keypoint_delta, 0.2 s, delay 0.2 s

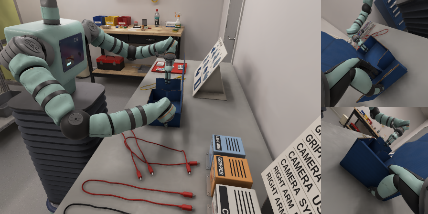R 32 519 737, 6 98 19, 22 -20 96, 4, tips 12 33 102, 18 48 104, 4 50 104. L 44 439 1046, 2 100 3, 3 -3 100, 27, tips 12 -19 104, 18 -60 105, 4 -58 105. Base. Camera 532, 0 50 86, 100 -1 0

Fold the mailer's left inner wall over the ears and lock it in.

R501512501500500502498502493t505523488i499483492m500491496 L502492512492506491509494460t500509500i499492500m500489500 B500500500
